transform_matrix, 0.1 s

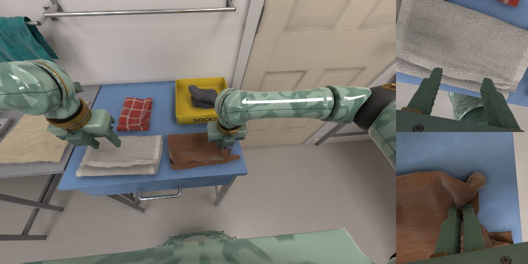R 433 -113 815, 8 0 -100, 0 -100 0, 6. L 410 232 915, 8 -1 -100, 1 -100 1, 50. Base. Head -5 55. Camera 172 -6 1280, 57 -5 -82, -9 -100 0
right matrix: 0.997 0.002 0.076 0.433 0.002 -1.000 0.003 -0.113 0.076 -0.003 -0.997 0.815; gripper: 0.006
left matrix: 0.996 0.006 0.084 0.410 0.007 -1.000 -0.007 0.232 0.084 0.008 -0.996 0.915; gripper: 0.050
base: 0.000 0.000 0.000
head: -0.087 0.961

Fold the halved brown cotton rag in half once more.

right matrix: 0.997 0.002 0.075 0.433 0.001 -1.000 0.005 -0.110 0.075 -0.005 -0.997 0.812; gripper: 0.007
left matrix: 0.997 0.006 0.083 0.410 0.007 -1.000 -0.007 0.232 0.083 0.008 -0.996 0.915
